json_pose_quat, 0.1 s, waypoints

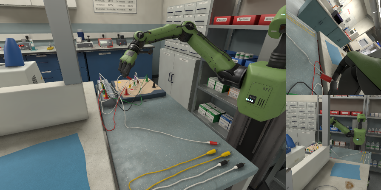R 588 -425 164, 35 -9 -93, 69 70 19, 0, tips 18 37 106, 19 53 107, 7 45 63, -10 43 56. Base. Camera 888 202 411, -49 -75 -45, -84 55 1
{"arm": {"position": [0.588, -0.425, 0.164], "rotation": [0.180, 0.388, 0.903, 0.027], "gripper": 0.000, "thumb": [0.018, 0.037, 0.106], "index": [0.019, 0.053, 0.107], "middle": [0.007, 0.045, 0.063], "ring": [-0.010, 0.043, 0.056]}, "base": [0.000, 0.000, 0.000]}

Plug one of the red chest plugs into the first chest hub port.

{"arm": {"position": [0.615, -0.490, 0.167], "rotation": [0.288, 0.410, 0.865, -0.013], "thumb": [0.019, 0.046, 0.101], "index": [0.021, 0.045, 0.102], "middle": [0.007, 0.044, 0.063]}}
